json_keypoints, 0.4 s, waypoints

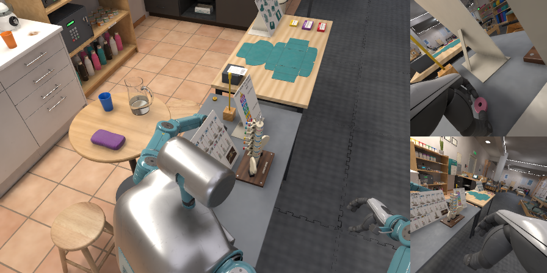R 491 -310 1119, -21 43 -88, 81 58 9, 53, tips 15 12 125, 24 81 125, 6 81 125. L 641 505 720, 5 -20 -98, -97 -24 0, 20, tips 17 -21 107, 18 -69 107, 6 -44 69. Base. Camera -142 -446 1988, 41 57 -71, 79 -61 -4
{"right": {"points": [515.4, -361.5, 1224.0, 460.7, -331.1, 1115.2, 520.4, -288.7, 1121.9], "thumb": [15.3, 12.3, 124.5], "index": [23.7, 80.5, 125.3], "middle": [6.1, 81.1, 125.0]}, "left": {"points": [635.0, 529.1, 837.5, 621.5, 500.2, 720.1, 660.3, 509.8, 720.1], "thumb": [17.2, -21.5, 106.9], "index": [17.5, -69.4, 107.4], "middle": [6.0, -43.5, 69.1]}, "base": [0.0, 0.0, 0.000]}

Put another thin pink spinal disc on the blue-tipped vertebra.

{"right": {"points": [515.8, -361.2, 1224.0, 461.1, -330.8, 1115.2, 520.7, -288.5, 1121.9], "thumb": [15.4, 12.2, 124.5], "middle": [6.1, 80.5, 125.0]}, "left": {"points": [632.2, 533.3, 866.1, 625.8, 506.2, 748.7, 650.0, 512.2, 748.7], "thumb": [17.0, -24.9, 105.6], "index": [18.3, -63.6, 105.5], "middle": [6.0, -43.5, 64.8]}, "base": [0.0, 0.2, 0.001]}
